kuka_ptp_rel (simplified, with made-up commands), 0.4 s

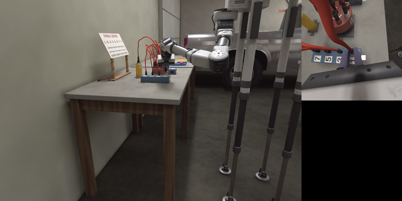R joints -89 65 93 131 -93 -71 37, 605 -23 895, 15 -64 -76, -97 -23 1, 14. Torso joints 664. Base. Camera 350 1302 1102, 26 -92 -31, -97 -26 -3

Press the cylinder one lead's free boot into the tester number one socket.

PTP_REL {A1 -0.64, A2 -1.02, A3 2.07, A4 0.09, A5 2.16, A6 0.87, A7 0.63}
GRIP(0.4)
